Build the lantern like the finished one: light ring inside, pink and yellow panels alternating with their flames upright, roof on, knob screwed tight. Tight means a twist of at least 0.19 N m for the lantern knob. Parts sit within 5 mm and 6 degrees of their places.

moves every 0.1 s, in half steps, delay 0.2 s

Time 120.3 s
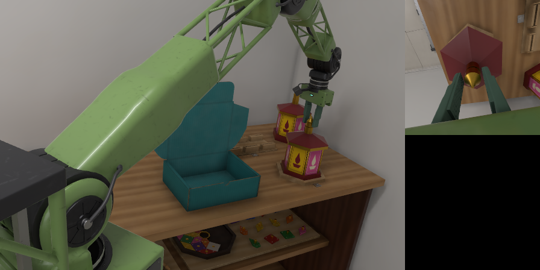C522 R605620582500600500440500580035e544502501

hold
R502500501500500500486
hold
R500500500
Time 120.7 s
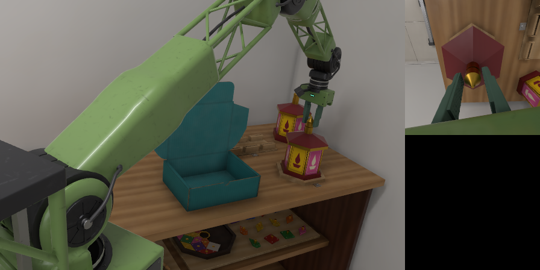C522 R605620582500600500435500576035e544502501

hold
hold
R500500500500502500493
R500500500500520500504
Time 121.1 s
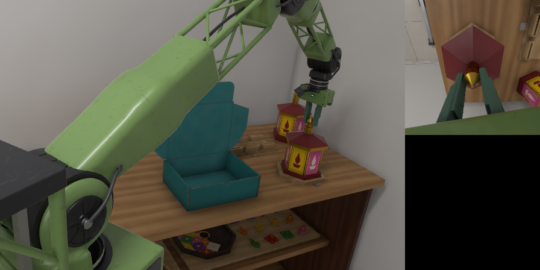C522 R606620582500600500435500576026e544503501

R500500500500552500500
R500500500500574500500
R500500500500580500500
R500500500500582500500
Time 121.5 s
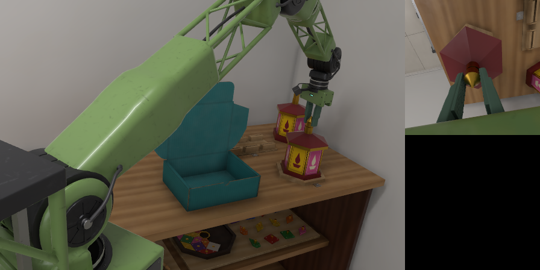C522 R606620582500600500456500590026e544503501

R500500500500582500500
R500500500500582500500
R500500500500582500500
R499500502500582500500
